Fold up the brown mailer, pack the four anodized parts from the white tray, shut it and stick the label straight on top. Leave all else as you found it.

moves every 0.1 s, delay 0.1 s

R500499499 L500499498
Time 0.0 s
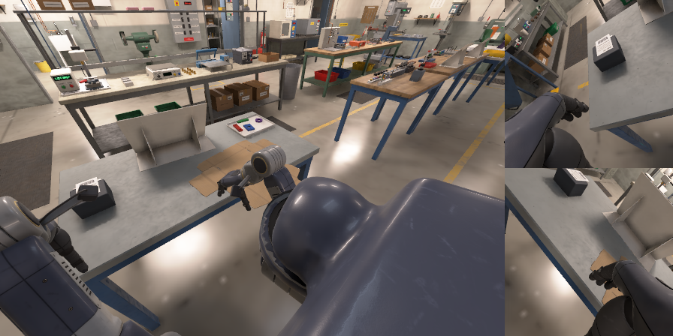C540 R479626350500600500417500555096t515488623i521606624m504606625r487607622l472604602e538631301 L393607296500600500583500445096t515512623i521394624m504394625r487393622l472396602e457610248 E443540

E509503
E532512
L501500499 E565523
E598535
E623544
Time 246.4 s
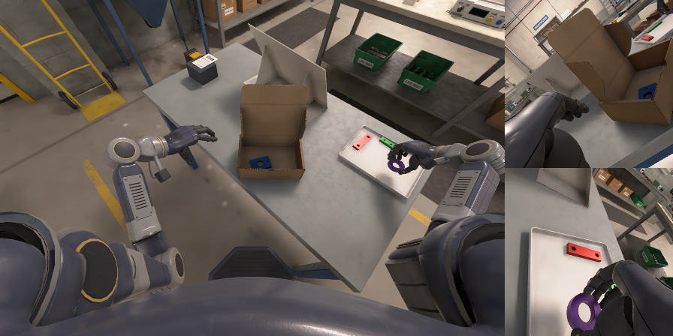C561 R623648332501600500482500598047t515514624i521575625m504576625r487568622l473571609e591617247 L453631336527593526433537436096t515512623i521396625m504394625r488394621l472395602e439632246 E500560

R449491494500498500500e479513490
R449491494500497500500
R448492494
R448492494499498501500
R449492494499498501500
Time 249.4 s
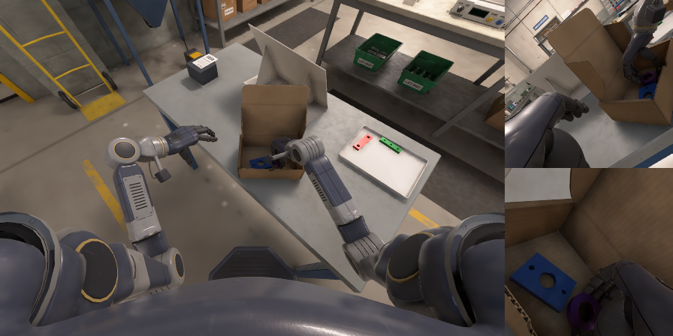C561 R520659344500600500468500595047t515514624i521575625m504575625r487568622l473571609e566629254 L453632336527593526433538436096t515512623i521396625m504394625r488394621l472395602e439632246 E500560

hold
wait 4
R501500499
hold
hold
hold
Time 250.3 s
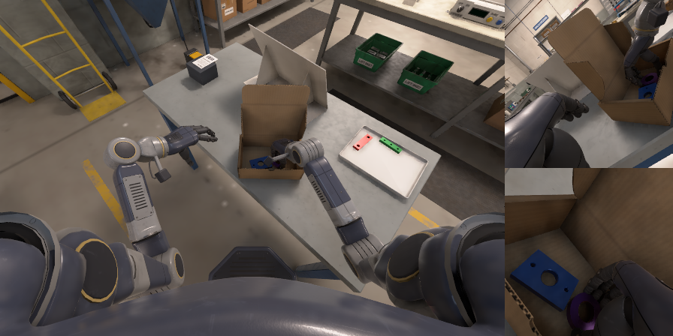C561 R520660344500600500468500595047t515514624i521575625m504575625r487568622l473571609e565629253 L453632336527593526433538436096t515512623i521396625m504394625r488394621l472395602e439632246 E500560

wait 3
Rt501520497i500487498m501493499
Rt500509499i500494499m500497499
Rt500499500i500501500m499500500
Rt500498500i500502500m500502500r500502500l500502500
Rt500498500i500503500m500503500r500504500l500504500
Rt500497500i500504500m500504500r500505500l500505500
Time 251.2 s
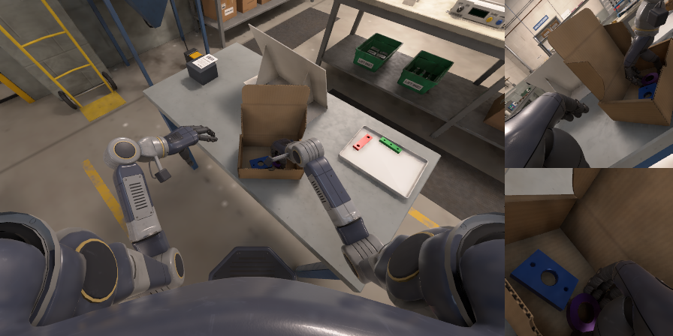C561 R521660344500600500468500595051t514511624i521576625m503577625r487570622l473572609e565629253 L453632336527593526433538436096t515512623i521396625m504394625r488394621l472395602e439632246 E500560

Rt501497500i500507500m500506500r500511500l500508500
Rt501499500i500507500r500512500l500510500
Rt500501500i500506500m501504500l500507500
Rt500501500i500502500l500504500
Rt500501500i500499500m500502500l500502500
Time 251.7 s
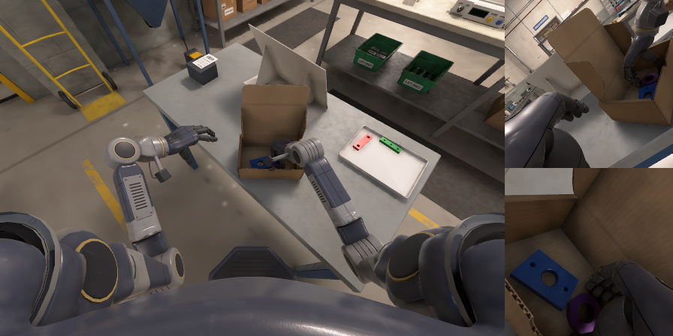C561 R521660344500600500468500595060t515509624i521585625m504583625r487584622l473584609e565629253 L453632336527593526433538436096t515512623i521396625m504394625r488394621l472395602e439632246 E500560

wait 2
R501498499
R501496499m500501501
R500490499m500499500
R500483499e508496510
R500473500
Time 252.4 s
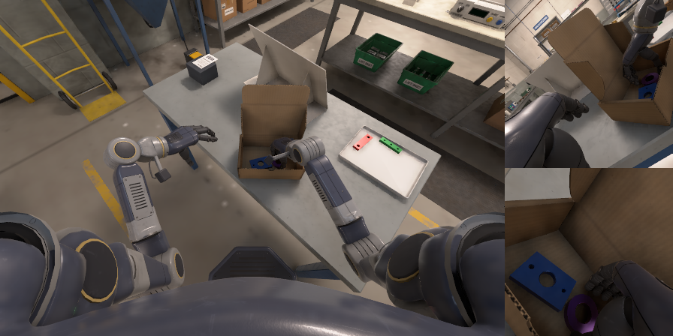C561 R521658344500600500468500595059t515510624i521584625m504584625r487584622l473586609e566629254 L453632336527593526433538436096t515512623i521396625m504394625r488394621l472395602e439632246 E500560

R500465500
R499461499
R500462498
R503470486
R506481470
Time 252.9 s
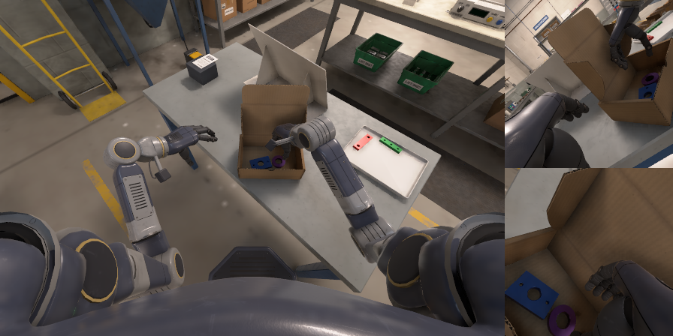C561 R521639344500600501468500595059t515510624i521584625m504584625r487584622l473586609e571625264 L453632336527593526433538436096t515512623i521396625m504394625r488394621l472395602e439632246 E500560

R513490463e494511469
R520495463e488512461
R525498471
R525500479
R522501487
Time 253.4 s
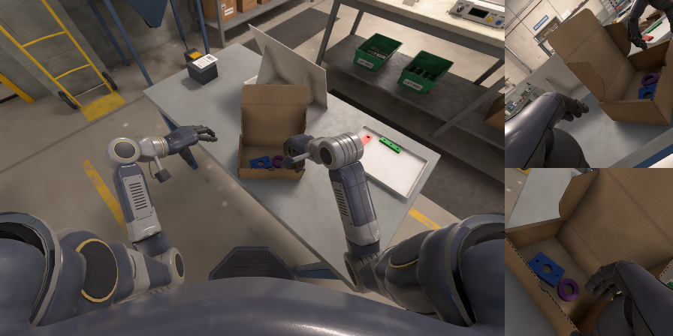C561 R530635327500600501469499595059t515510624i521584625m504584625r487584622l473586609e565630248 L453632337527593526433538436096t515512623i521396625m504394625r488394621l472395602e439632246 E500560

R518501492
R511500495
hold
hold
R501500499
hold
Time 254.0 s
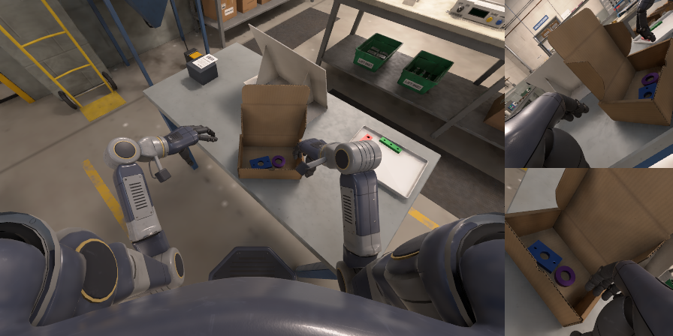C561 R536635324500600500468500595059t515510624i521584625m504584625r487584622l473586609e559631241 L453632337527593526433538436096t515512623i521396625m504394625r488394621l472395602e439632246 E500560

hold
hold
R520499509501497498500t500502500i500498500m500499500r500498500l500498500
R541498519502494497500t500511500i500490500m500490500r500490500l500490500
R550497525502494497500t500512500i500488500m500488500r500488500l500489500
R549497527502495497500t500503500i500498500m500499500r500495500l500496500e540486517
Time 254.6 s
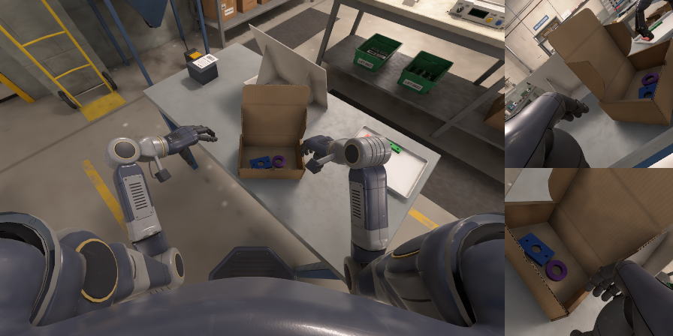C561 R545635328503600501464500593052t515513624i521580625m504580625r487581622l473581609e566630244 L453632337527593526433538436096t515512623i521396625m504394625r488394621l472395602e440632246 E500560

R547497527502495497500t501514498i500493499m500497500r500496500l500497500e538484516
R546497526502495497500t500503500i500497500m500496500
R546497527502495497500m500495500
R546497528502495497500t500508498i500495499m500497499
R546498528502496497500t500498500i499500500m500499500
